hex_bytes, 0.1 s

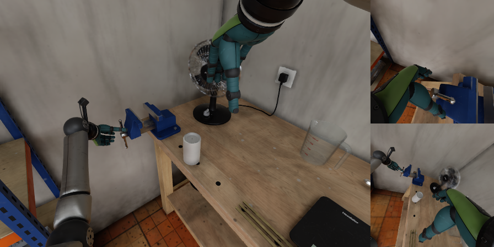R 68 158 319, 0 100 0, -17 0 98, 96, tips 15 -12 123, 21 106 124, 4 106 125, -13 107 122, -28 104 102. L -294 527 646, 70 48 52, 70 -58 -41, 96, tips 15 12 123, 21 -106 124, 4 -106 125, -13 -107 122, -28 -104 102. Camera 1467, 0 59 80, 100 0 0

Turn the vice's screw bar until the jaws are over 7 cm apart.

8008008008008008000008008008008008008008008008008008008008008008008757BD804800800800000800800800800800800800800800800800800800800800
